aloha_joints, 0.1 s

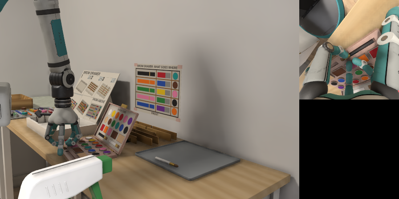R joints -38 30 136 -1 14 36, 334 210 18, 0 0 -100, 100 4 0, 18, tips 0 -17 132, 111 -36 131, 10 13 133, -10 14 133, -113 -37 129. Torso joints 681. Base. Camera 178 -809 347, 44 88 -15, 90 -44 2
[-0.656, 0.525, 2.379, -0.015, 0.237, 0.626, 0.11, 0.000, -0.017, 0.132, 0.111, -0.036, 0.131, 0.010, 0.013, 0.133, -0.010, 0.014, 0.133, -0.113, -0.037, 0.129, 0.681, 0.000, 0.000, 0.000]

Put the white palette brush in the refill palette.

[-0.656, 0.514, 2.382, -0.015, 0.243, 0.626, 0.11, 0.000, -0.017, 0.132, 0.113, -0.037, 0.128, 0.010, 0.013, 0.133, -0.010, 0.014, 0.133, -0.112, -0.037, 0.129, 0.681, 0.000, 0.000, 0.000]
